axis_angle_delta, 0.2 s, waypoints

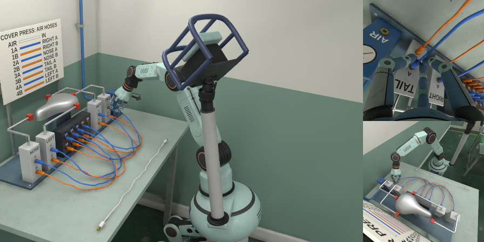R 591 -253 109, 45 5 -89, -11 99 -1, 11, tips 0 -27 147, 6 2 148, -7 3 148. Base. Camera -205 1296 919, 23 -87 -44, -95 -30 10

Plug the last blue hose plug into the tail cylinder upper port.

position: -0.3 -0.1 0.0; rotation: 0.11 -0.59 0.80 4.2; gripper: 0.0; thumb: 0.0 0.5 0.0; index: -0.3 0.0 -0.1; middle: 0.4 -0.1 -0.2
